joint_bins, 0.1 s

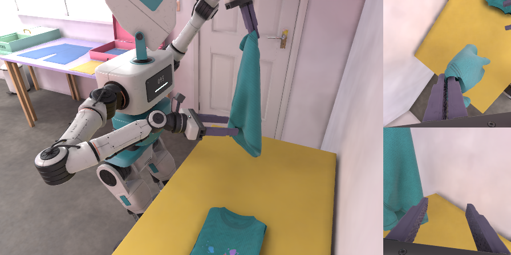R joints 72 76 -68 139 -135 29 47, 484 -119 305, 73 64 -24, 66 -75 1, 70. L joints 145 12 -97 52 -64 111 -5, 484 116 550, 37 1 -93, -69 -67 -28, 4. Torso joints 312. Base. Camera 707 -893 811, -36 76 -54, 91 42 -1

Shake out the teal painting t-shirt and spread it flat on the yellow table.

128 128 128 128 128 128 128 140 128 129 128 129 128 128 129 13 128 128 128 128
